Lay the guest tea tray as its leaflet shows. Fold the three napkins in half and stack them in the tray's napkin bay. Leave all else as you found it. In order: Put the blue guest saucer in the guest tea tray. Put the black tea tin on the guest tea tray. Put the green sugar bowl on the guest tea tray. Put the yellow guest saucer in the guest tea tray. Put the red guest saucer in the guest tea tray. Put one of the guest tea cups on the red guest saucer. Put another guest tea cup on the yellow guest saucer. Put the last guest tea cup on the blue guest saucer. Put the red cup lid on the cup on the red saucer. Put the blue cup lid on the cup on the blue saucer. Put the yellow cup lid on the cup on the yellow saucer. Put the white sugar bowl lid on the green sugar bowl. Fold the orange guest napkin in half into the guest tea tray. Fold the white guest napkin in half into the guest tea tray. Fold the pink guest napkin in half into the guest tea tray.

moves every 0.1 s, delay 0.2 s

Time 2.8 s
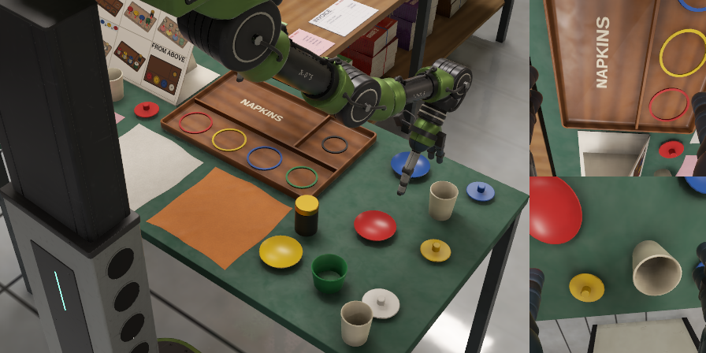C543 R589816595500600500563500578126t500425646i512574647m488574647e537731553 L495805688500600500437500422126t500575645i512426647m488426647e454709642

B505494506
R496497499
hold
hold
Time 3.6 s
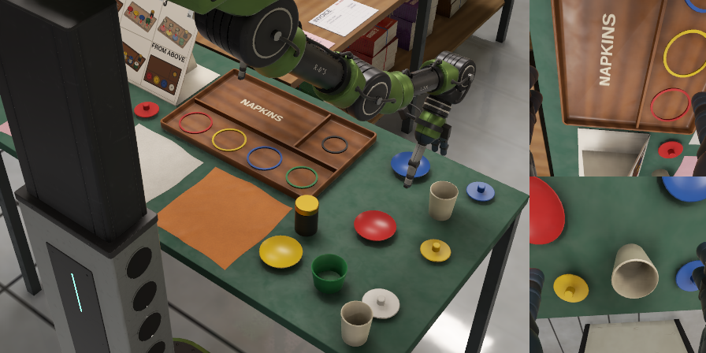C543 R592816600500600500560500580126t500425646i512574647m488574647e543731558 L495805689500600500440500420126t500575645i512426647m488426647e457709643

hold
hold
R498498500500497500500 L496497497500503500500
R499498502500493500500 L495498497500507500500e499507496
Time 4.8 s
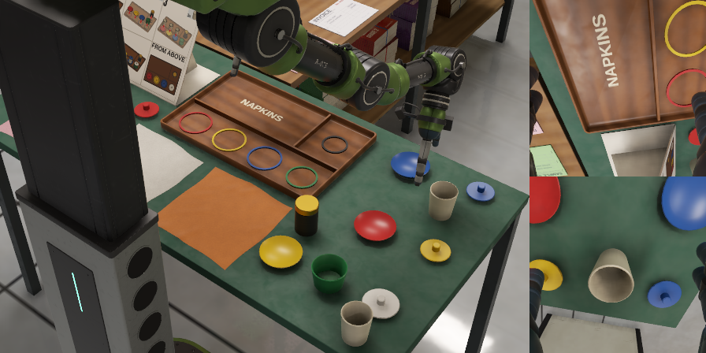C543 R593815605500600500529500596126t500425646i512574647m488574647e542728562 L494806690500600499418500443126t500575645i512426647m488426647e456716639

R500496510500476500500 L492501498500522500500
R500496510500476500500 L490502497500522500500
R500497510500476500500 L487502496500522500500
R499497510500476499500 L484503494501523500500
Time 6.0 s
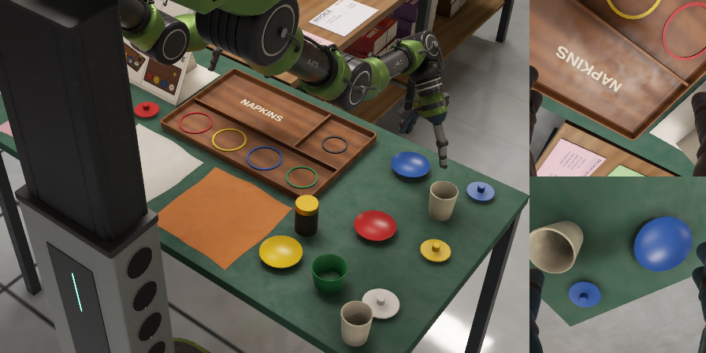C543 R593813616500600499449500586126t500425646i512574647m488574647e535731565 L481809686500600500402500518126t500575645i512426647m488426647e442742619

R500497510501476499500 L479503489500522500500
R500497510500476499500 L474504487501522500500
R500497510500476500500 L465505482501522501500
R500497510500476500500 L457505479501523500500
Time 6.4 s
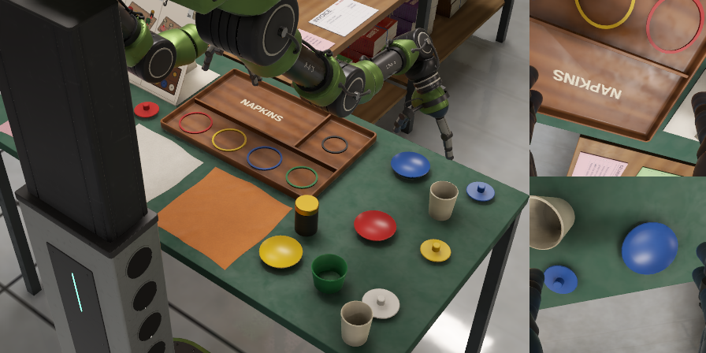C543 R594812619500600500428500569126t500425646i512574647m488574647e532734564 L475810683501600500409501542126t500575645i512426647m488426647e435748612

R500496510500476500500 L452505475500523500500
R500497510500476499500 L450505474500523500500
R500497510501476499500 L450505473500522500500
R501497510501476500500 L450505473500522500500
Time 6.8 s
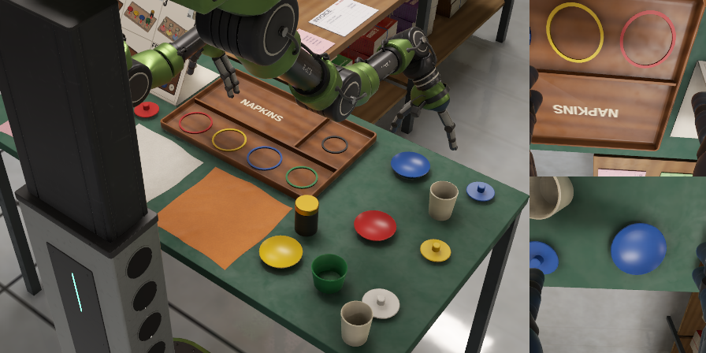C543 R594812623500600499412500547126t500425646i512574647m488574647e530735563 L462812676501600500423500564126t500575645i512426647m488426647e422755599

R501497510501476500500 L450505474500522500500
R501497510500477500500 L451505474501522501500
R500498509500479500500 L456505476501520500500
R500497508501481500500 L461504479501518500500
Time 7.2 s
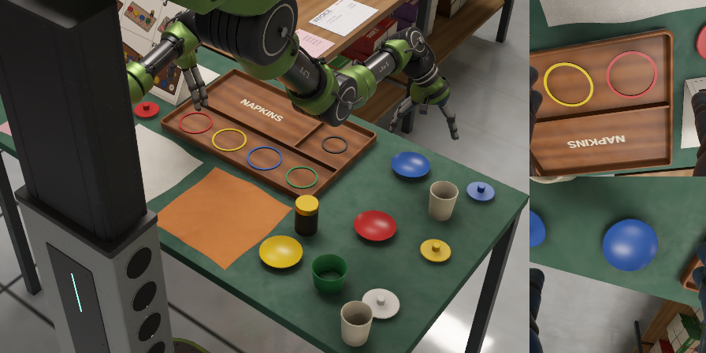C543 R594811627500600500402500521126t500425646i512574647m488574647e528737561 L446813668501600500442501582126t500575645i512426647m488426647e409759583

R500498506501485500500 L470503484500514500500
R501498504501489499500 L478502488500510500500
L488501493
L494501496
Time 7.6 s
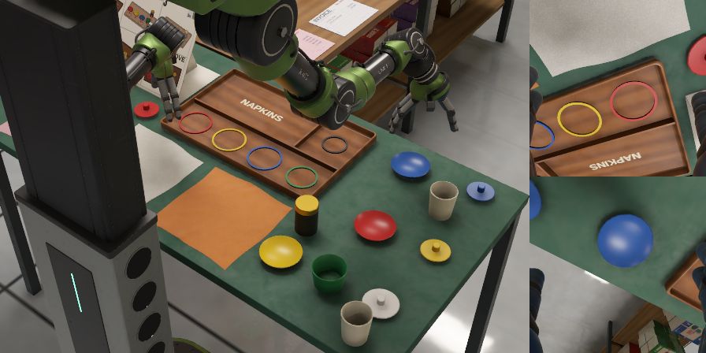C543 R594810629500600500400500500126t500425646i512574647m488574647e528738560 L433815661500600500460500591126t500575645i512426647m488426647e401759569

R499500499500499500500
R499500499
hold
hold
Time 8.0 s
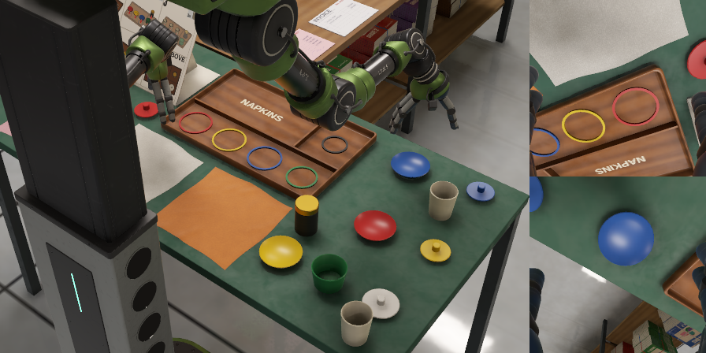C543 R595810630500600500400500496126t500425646i512574647m488574647e528739560 L431815660500600500462500593126t500575645i512426647m488426647e399758566

hold
hold
R499498498 L499499498
hold
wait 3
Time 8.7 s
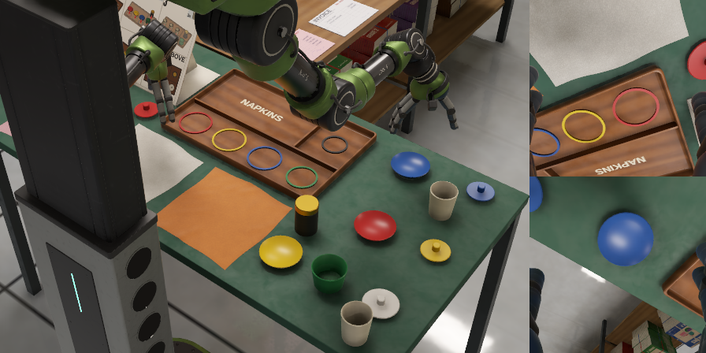C543 R595810630500600500400500496126t500425646i512574647m488574647e527739559 L431815660500600500462500593126t500575645i512426647m488426647e399758566

R499499499
hold
R499498499e501502501 L499499499e500503501
Re500506500 Le500507501
Re500510500 Le500510501
Re500513500 Le501513502
Re500516500 Le501516502
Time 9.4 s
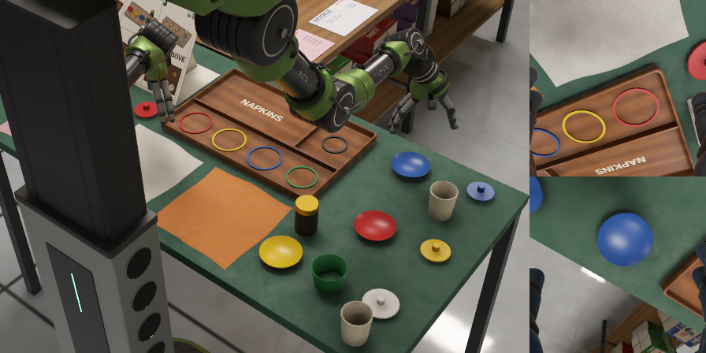C543 R595810630500600500400500496126t500425646i512574647m488574647e527740559 L431815660500600500462500593126t500575645i512426647m488426647e399759566

Re500519500 L500498500e501519503
Re500521500 Le501521503
Re500523500 Le502523504
R500498499e501524501 Le502525504
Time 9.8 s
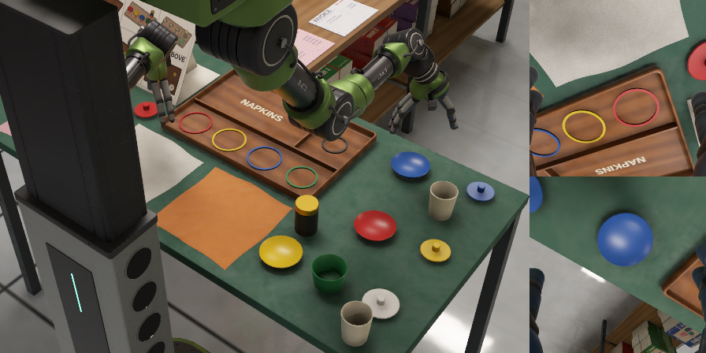C543 R594810630500600500400500496126t500425646i512574647m488574647e527745559 L431815660500600500462500593126t500575645i512426647m488426647e399764566

Re501525501 Le502527505
Re501525502 Le503528505
Re502525502 Le503528506
Re502524503 Le503528507
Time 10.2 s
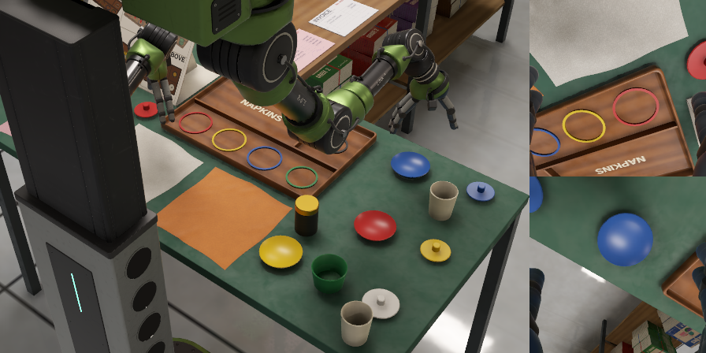C543 R595810630500600500400500496126t500425646i512574647m488574647e527753558 L431815660501600500462500593126t500575645i512426647m488426647e400771566

Re502524503 Le504528508
Re503524504 Le504528508
Re503523504 Le504528509
Re503523504 Le505528510
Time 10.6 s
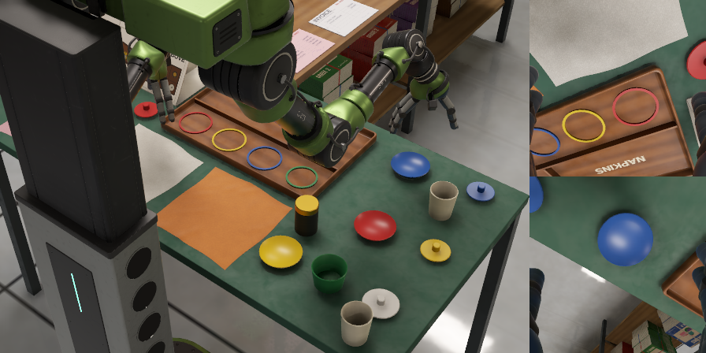C543 R595810630500600500400500496126t500425646i512574647m488574647e527762558 L431815660501600500462500593126t500575645i512426647m488426647e400780568

Re503522505 Le505528511
Re504522505 Le506528511
Re504522505 L499500499e506528512
R499500499e504522506 Le506528513
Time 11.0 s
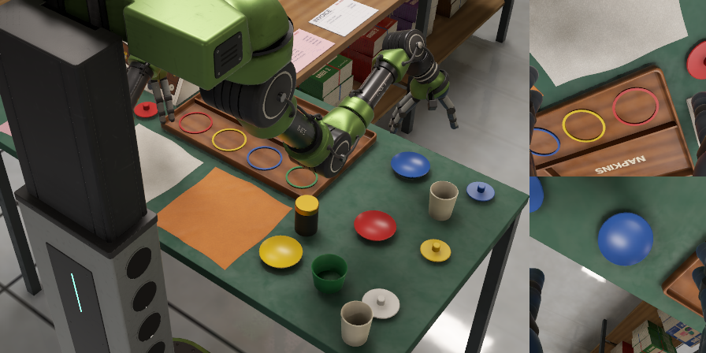C543 R595810630500600500400500496126t500425646i512574647m488574647e527770559 L431815660501600500462500593126t500575645i512426647m488426647e402790571

Re504519506 Le506526513
Re504515505 L500500499e506521511
Re503511504 Le505516509
Re503508503 Le504512507
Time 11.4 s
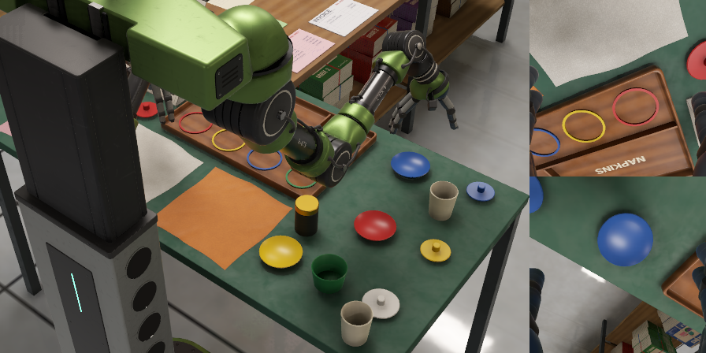C543 R595810629500600500400500496126t500425646i512574647m488574647e528777561 L431815660501600500462500593126t500575645i512426647m488426647e403799574

hold
R500500499
hold
hold
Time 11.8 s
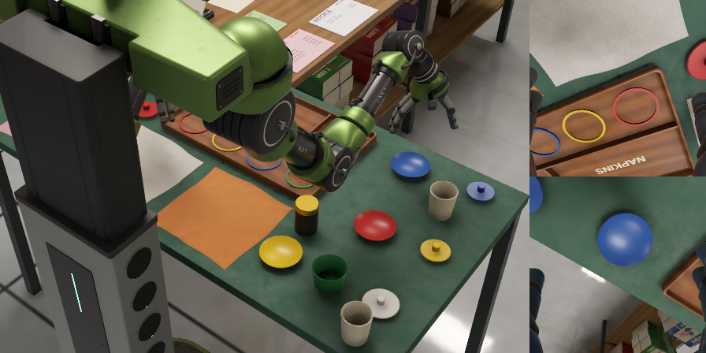C543 R594810630500600500400500496126t500425646i512574647m488574647e529781562 L431815660501600500462500593126t500575645i512426647m488426647e405803577

R498506501
R497512503500501500500t500501500
R496521505t500505502i500497501m500497501
R496528507500502500500t500502500i500498500m500498500
R495534508t500507502i500494502m500494502
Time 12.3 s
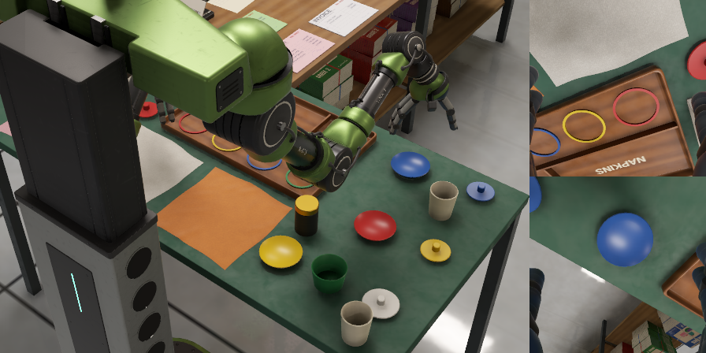C543 R594812630500600500400500496126t500425646i512574647m488574647e529781562 L431815660500600500462500593126t500575645i512426647m488426647e405803577

R495538509500502500500t500500499i500499499m500499499
R495539509500502500500t500505501i500496501m500496501
R495540508501502500500t500498499i500501499m500501499
R496540505t500498499
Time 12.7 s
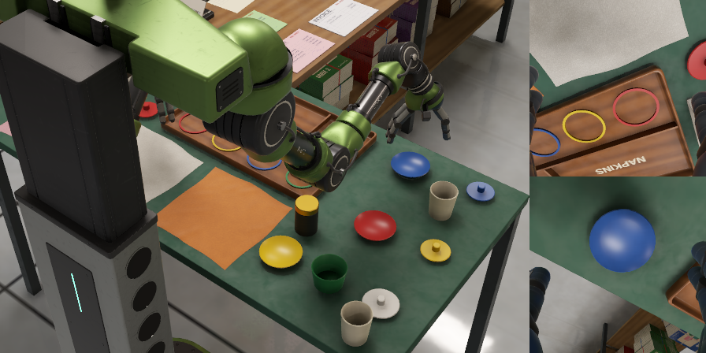C543 R593822633500600499400500498122t500431647i512570648m488570648e528781562 L431815660500600500462500593126t500575645i512426647m488426647e405803577

R497540503
R498537501
R499533500
R499525499
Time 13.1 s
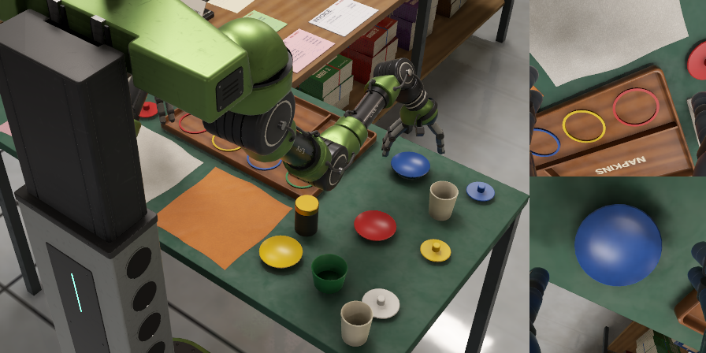C543 R592835635500600500400500500124t500429646i512570647m488570647e527781563 L431815660500600500462500593126t500575645i512426647m488426647e405803577

R499518499
R500510499
hold
R500500499
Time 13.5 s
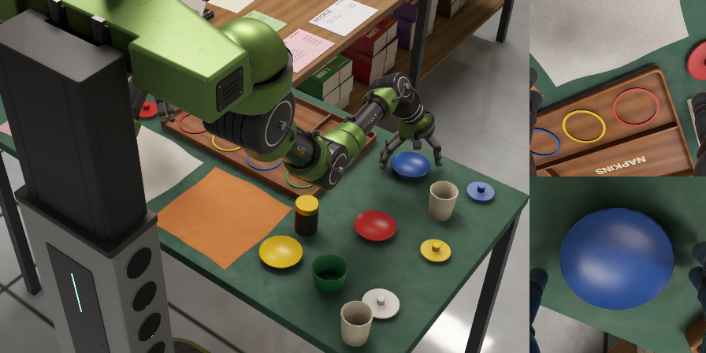C543 R591845635500600500400500500125t500428646i512570647m488570647e527781563 L431815660500600500462500593126t500575645i512426647m488426647e405803577

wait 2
Rt500508500i500492500m500492500
Rt500512500i500489500m500489500
Rt500511500i500489500m500489500
Rt500511499i500490499m500490499
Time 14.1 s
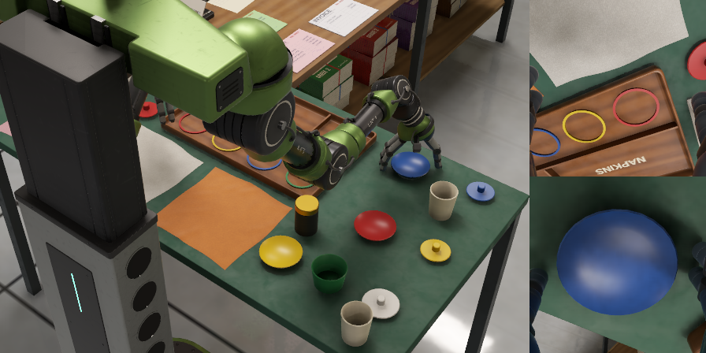C543 R592846635500600500400500500122t500430646i512569647m488569647e527781563 L431815660500600500462500593126t500575645i512426647m488426647e405803577

Rt500501500i500499500m500499500
Rt500506500i500496500m500496500
Ri500496500m500496500
Rt500506500i500495500m500495500
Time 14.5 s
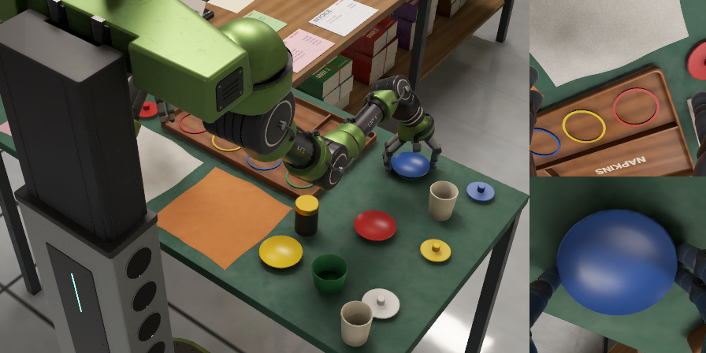C543 R592846635500600500400500500096t500443646i512557647m488557647e527781563 L431815660500600500462500593126t500575645i512426647m488426647e405803577

Rt500510501i500492501m500493501
Rt500514501i500490501m500491501
hold
Rt500514500i500487500m500489500
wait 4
R499490499t500512500i500490501m500491501
R499481499m500492501
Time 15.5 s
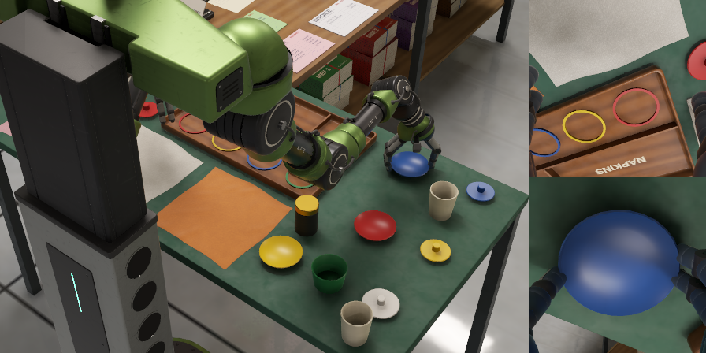C543 R592846635500600500400500500089t500447646i512554647m488552647e527781563 L431815660500600500462500593126t500575645i512426647m488426647e405803577

R498467499t500511500
R495459500m500492500
R483457501m500491500
R469463502
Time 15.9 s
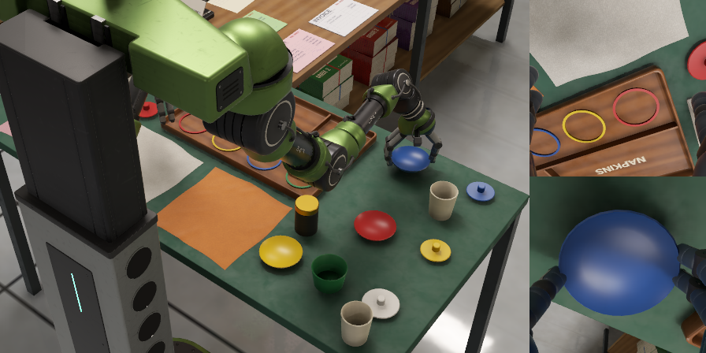C543 R591840635500600500400500500089t500447646i512554647m488553647e527781563 L431815660500600500462500593126t500575645i512426647m488426647e405803577

R454476503
R445487504t500510501i500491501m500493501
R441495505
R440498505t500509501i500492501m500494501
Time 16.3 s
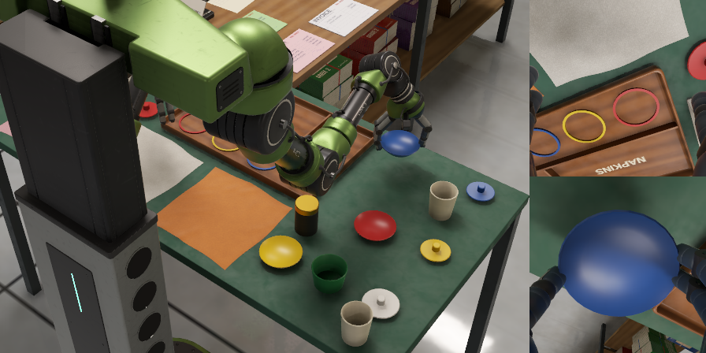C543 R581829636500600501400500500089t500447645i512554647m488553647e522784561 L431815660500600500462500593126t500575645i512426647m488426647e405803577

R440499505t500510500i500491500m500492500
R440500504499500501500t500513500i500489500m500490500
R440499504t500514500i500488500
R440499504t500513500
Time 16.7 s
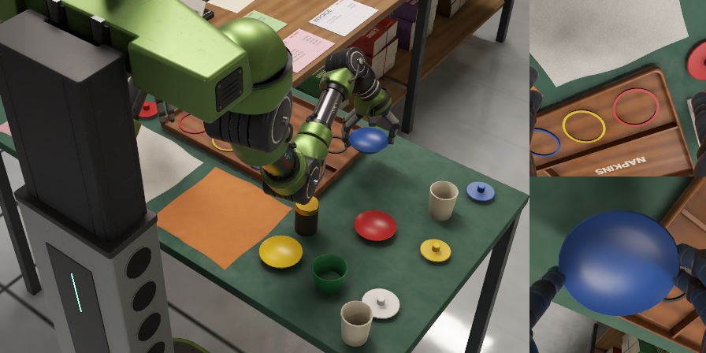C543 R561828638500600501400500500089t500447646i512554647m488553647e513788559 L431815660500600500462500593126t500575645i512426647m488426647e405803577

R440499504t500511501i500491501m500492501
R440500504t500509501i500493501m500494501
R440499504t500507501i500494501m500495501
R440500504t500508500i500493500
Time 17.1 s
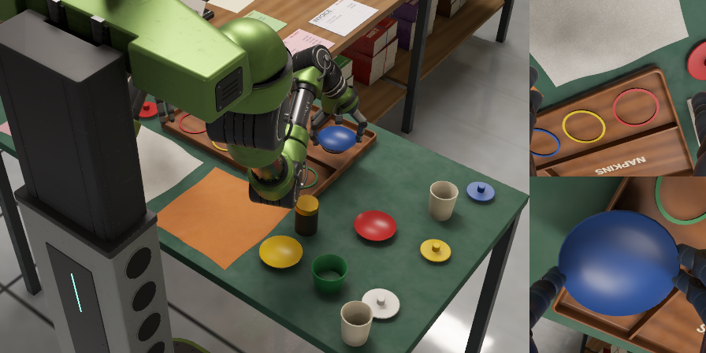C543 R542828639500600500400500500089t500447646i512554647m488553647e505791557 L431815660500600500462500593126t500575645i512426647m488426647e405803577

R440500504t500512500i500489500m500491500
R440500504t500514500i500488501m500490500
R440500505t500514500i500487501m500489500
R442502504t500512500i500489501m500491500
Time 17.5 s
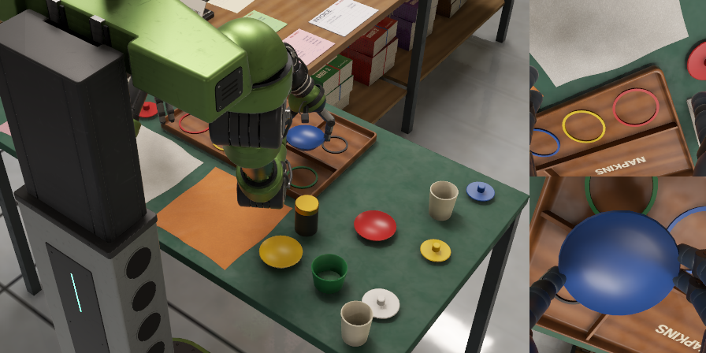C543 R522828641500600500400500500089t500447645i512554646m488553647e498792557 L431815660500600500462500593126t500575645i512426647m488426647e405803577

R452511503t500510500i500491500m500492500
R464520502t500509500i500492500m500494500
R478524500t500507501i500493501m500495501
R487521499t500506501i500495501m500496501
